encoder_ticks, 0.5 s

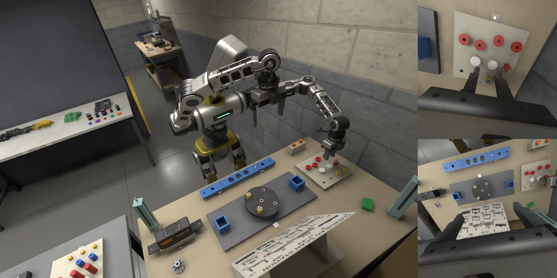R joints 143 -5 -111 52 146 -105 55, 402 41 1269, 0 0 -100, 0 100 0, 110. L joints 104 68 -121 88 97 -73 17, 443 427 884, -1 0 -100, 1 100 0, 34. Torso joints 402. Base. Camera 886 -368 1685, -75 26 -61, 43 89 -16
3671,1987,784,2636,3709,849,2670,110,3236,2822,669,3050,3146,1220,2238,34,402,0,0,2048

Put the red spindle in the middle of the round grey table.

3671,1987,784,2636,3709,849,2670,110,3151,2816,690,2881,3181,1261,2076,34,402,0,0,2048
